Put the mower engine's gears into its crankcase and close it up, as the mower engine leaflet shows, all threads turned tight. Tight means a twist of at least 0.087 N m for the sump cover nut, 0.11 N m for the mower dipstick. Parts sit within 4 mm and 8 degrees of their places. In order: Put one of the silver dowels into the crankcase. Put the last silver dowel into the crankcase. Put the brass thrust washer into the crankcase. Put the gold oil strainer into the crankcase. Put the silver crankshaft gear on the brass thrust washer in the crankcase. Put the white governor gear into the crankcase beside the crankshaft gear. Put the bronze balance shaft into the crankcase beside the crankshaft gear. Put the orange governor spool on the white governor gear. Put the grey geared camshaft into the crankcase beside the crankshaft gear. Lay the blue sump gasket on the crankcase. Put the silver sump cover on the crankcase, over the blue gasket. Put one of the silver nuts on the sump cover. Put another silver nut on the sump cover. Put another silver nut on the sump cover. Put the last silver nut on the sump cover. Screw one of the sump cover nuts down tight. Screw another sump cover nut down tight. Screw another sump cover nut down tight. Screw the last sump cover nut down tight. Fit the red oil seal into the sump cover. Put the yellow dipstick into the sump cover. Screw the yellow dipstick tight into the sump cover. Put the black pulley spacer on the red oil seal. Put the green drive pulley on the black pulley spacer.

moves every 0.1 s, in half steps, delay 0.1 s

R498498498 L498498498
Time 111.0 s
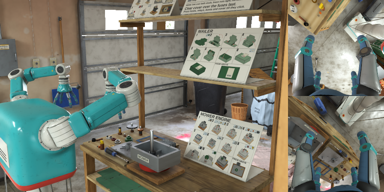C512 R458601625501600500438501579126t500427623i572500623m500572623r428500623e483560559 L380601684500600499562500421126t500573623i573500623m500427623r427500623e309561692

R502498491
R510498482
R521496463
R531496445
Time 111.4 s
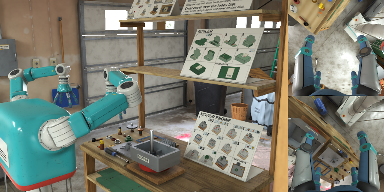C512 R460601622501600500438501579126t500427623i572500623m500572623r428500623e484560557 L380601684500600499562499421126t500573623i573500623m500427623r427500623e309561691

R540498428 L500496498
R547498419
R550498414e533502412
R550498414
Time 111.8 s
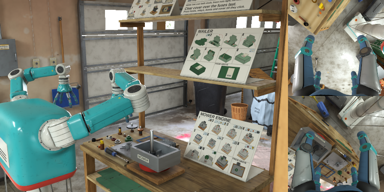C512 R470601607501600500438500579126t500427623i572500623m500572623r428500623e492562542 L380601684500600499562499422126t500573623i573500623m500427623r427500623e309561692

R548496415
R548498415
R550498416
R550498416
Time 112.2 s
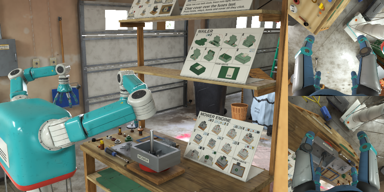C512 R481602588501600500438500579126t500427623i572500623m500572623r428500623e498563522 L380601684500600499562499421126t500573623i573500623m500427623r427500623e309560692

R550496414e493502407
R548496415
R545496421
R542498428
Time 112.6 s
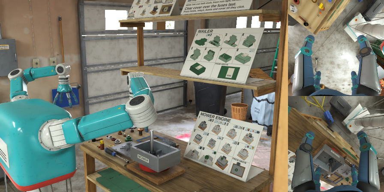C512 R493601570501600500438500579126t500427623i572500623m500572623r428500623e497564502 L380601684500600499562499421126t500573623i573500623m500427623r427500623e309561692

R535498442
R523498461
R512498479
hold
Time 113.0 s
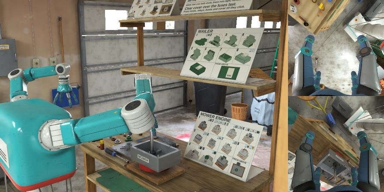C512 R500602559500600500438501579126t500427623i572500623m500572623r428500623e494565490 L380601684500600499562499421126t500573623i573500623m500427623r427500623e309561692

hold
hold
hold
R498496498502500500500
R498494498
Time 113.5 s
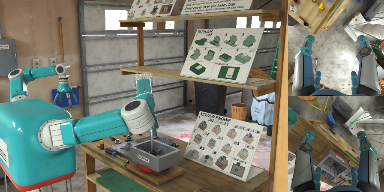C512 R500602559501600499438501579126t500427623i572500623m500572623r428500623e494566489 L380601684500600499562499421126t500573623i573500623m500427623r427500623e309561692

hold
hold
hold
B496500503
B485500510
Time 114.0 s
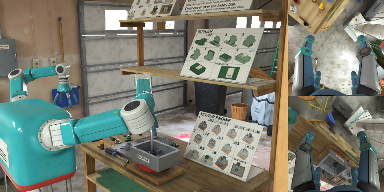C512 R500601558501600500438500579126t500427623i572500623m500572623r428500623e494565489 L380601684500600499562499421126t500573623i573500623m500427623r427500623e309561692

B472500520
R488494492 B460499529
R491494494 B450500537
L496498499 B443500542
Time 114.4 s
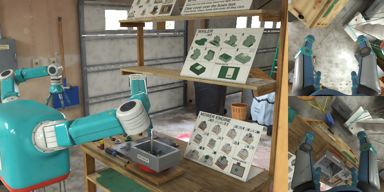C512 R491601557500600500435500576126t500427623i572500623m500572623r428500623e488565486 L366601676500600499566500424126t500573623i573500623m500427623r427500623e295561680

R500498500 B441500548
L498498498 B442501549
B448502547
B456502548
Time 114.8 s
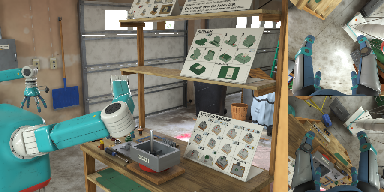C512 R473601550501600500428500570126t500427623i572500623m500572623r428500623e477565481 L337601658500600499572499431126t500573623i573500623m500427623r427500623e266561656

B468502543
B482502533
hold
R505500503 L505500505
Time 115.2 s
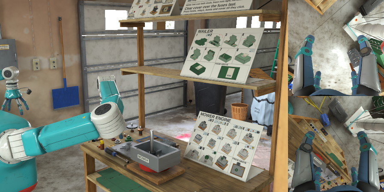C512 R461601549501600501423500564126t500427623i572500623m500572623r428500623e471565481 L318601646500600499577499437126t500573623i573500623m500427623r427500623e247561639

L505498503
hold
hold
hold
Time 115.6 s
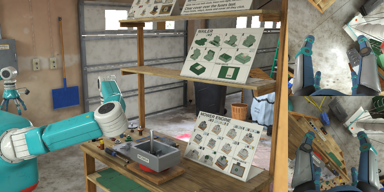C512 R462601552500600500422500562126t500427623i572500623m500572623r428500623e472565483 L316601646500600499579500438126t500573623i573500623m500427623r427500623e245561637

hold
L502498500
hold
hold
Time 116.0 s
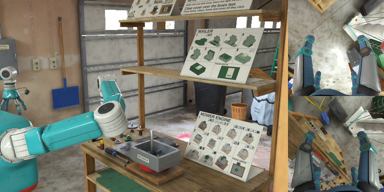C512 R462601552500600500422500562126t500427623i572500623m500572623r428500623e472565483 L316601646500600499579500438126t500573623i573500623m500427623r427500623e245561637

B503500501
B510500502
B521500504
B532500503
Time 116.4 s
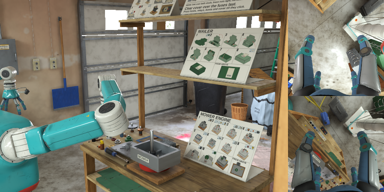C512 R462601554501600501421500561126t500427623i572500623m500572623r428500623e474565486 L316601647500600499579500439126t500573623i573500623m500427623r427500623e246561638

B541500502
B549499505
B557499507
B562500511
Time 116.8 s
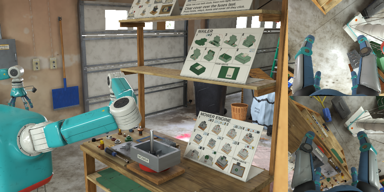C512 R472601572501600500419500559126t500427623i572500623m500572623r428500623e485565503 L323601661500600499581500441126t500573623i573500623m500427623r427500623e253561649

B564500514
B566501512
B565501512
B562501510
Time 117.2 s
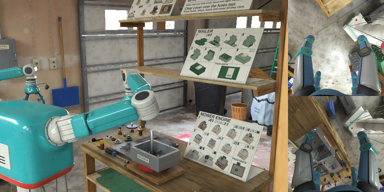C512 R487601600501600500417500555126t500427623i572500623m500572623r428500623e503565532 L334601682500600499583500445126t500573623i573500623m500427623r427500623e265561667

B557502507
B549502504
B540502498
B531502495
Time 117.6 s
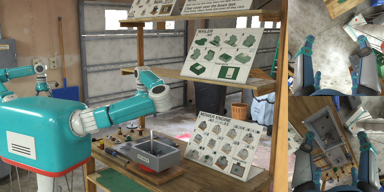C512 R499601628500600500414500551126t500427623i572500623m500572623r428500623e519565560 L342601701500600499586500449126t500573623i573500623m500427623r427500623e273561682

B521503493
hold
hold
hold
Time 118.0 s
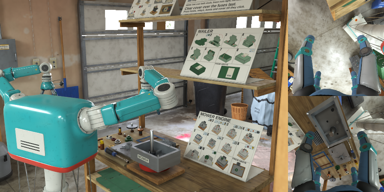C512 R504601636500600500414500551126t500427623i572500623m500572623r428500623e523565568 L347601710500600499586499449126t500573623i573500623m500427623r427500623e278561690

hold
hold
hold
hold
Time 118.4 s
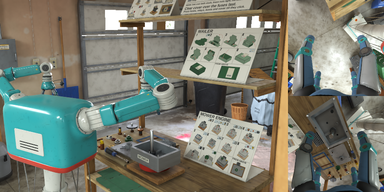C512 R504601635500600500414500551126t500427623i572500623m500572623r428500623e523565567 L348601709500600499586499449126t500573623i573500623m500427623r427500623e279561691

hold
hold
hold
B500500500
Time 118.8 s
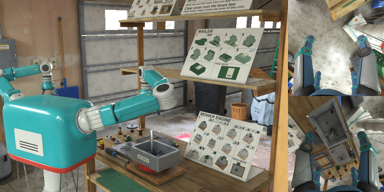C512 R504601634501600500414500552126t500427623i572500623m500572623r428500623e523565567 L348601709500600499586499449126t500573623i573500623m500427623r427500623e279561691

B500500495
B500500485
B499500472
R499498496 B498499461
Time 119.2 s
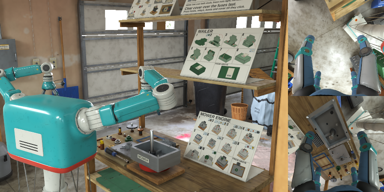C512 R504601632500600500415500553126t500427623i572500623m500572623r428500623e522565564 L349601710500600499585499447126t500573623i573500623m500427623r427500623e280561693

L502498498 B498498453
R500498498 B498497444
L502498502 B497495434
B497494427
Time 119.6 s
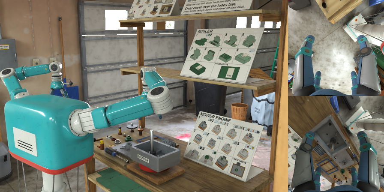C512 R506601615501600500423500564126t500427623i572500623m500572623r428500623e515565546 L364601713500600499577499436126t500573623i573500623m500427623r427500623e293561706

R500496498 L500496498 B497492425
B497490422
B497488419
B496486421
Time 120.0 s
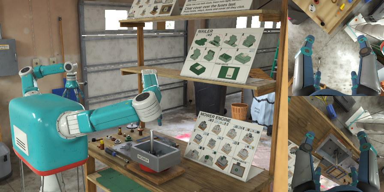C512 R506601588501600500439500579126t500427623i572500623m500572623r428500623e500565519 L388601715500600499562499421126t500573623i573500623m500427623r427500623e317561723

R498498498 B496484427
B497481430
B498479436
B498478446
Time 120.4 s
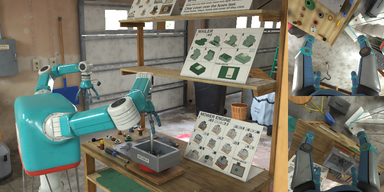C512 R500601563501600500457500590126t500427623i572500623m500572623r428500623e480565496 L411601712500600499544499410126t500573623i573500623m500427623r427500623e344561734

B499476454
B501475462
R500498500 L498498498 B503473475
R504500501
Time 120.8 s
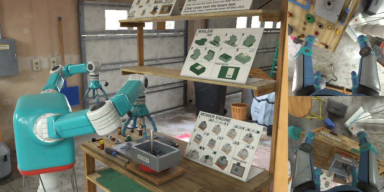C512 R494601549501600500468500595126t500427623i572500623m500572623r428500623e465565485 L423601707500600499532499405126t500573623i573500623m500427623r427500623e360561738

R503498504 B504472498
L494498501 B503472500
B503472497
B503472494
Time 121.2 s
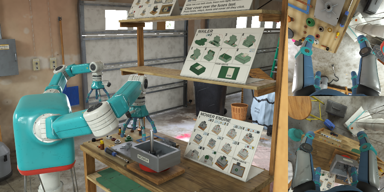C512 R494601547501600500470500595126t500427623i572500623m500572623r428500623e463565484 L426601707499600499530499405126t500573623i573500623m500427623r427500623e363561739

B503472492
B503472489
B503471488
B502471487
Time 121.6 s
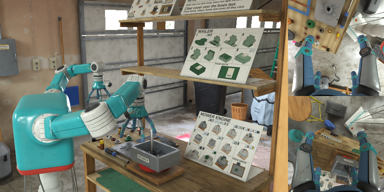C512 R493601545501600500472500596126t500427623i572500623m500572623r428500623e461565482 L429601706499600499528499404126t500573623i573500623m500427623r427500623e366561739

B502470486
B502470482
B503470483
B503469482
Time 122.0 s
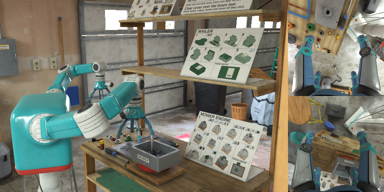C512 R490601541501600500476500597126t500427623i572500623m500572623r428500623e456565480 L432601704499600499525499403126t500573623i573500623m500427623r427500623e371561740

B502468485
B502468485
R494496499 B502468479
B502467483
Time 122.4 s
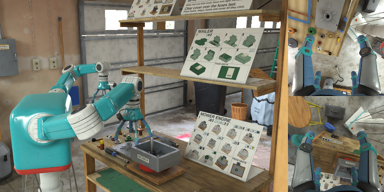C512 R487601536501600500481500598126t500427623i572500623m500572623r428500623e450566476 L438601702499600499519499402126t500573623i573500623m500427623r427500623e379561741

B502466483
B502466482
B502465484
B501464484
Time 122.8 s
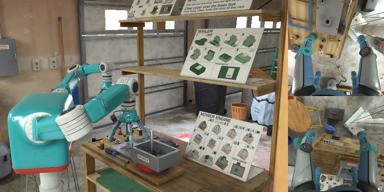C512 R484601530501600500486500599126t500427623i572500623m500572623r428500623e443566473 L444601699499600499514499401126t500573623i573500623m500427623r427500623e387561741

B501464485
B501463482
B502463485
B502462487
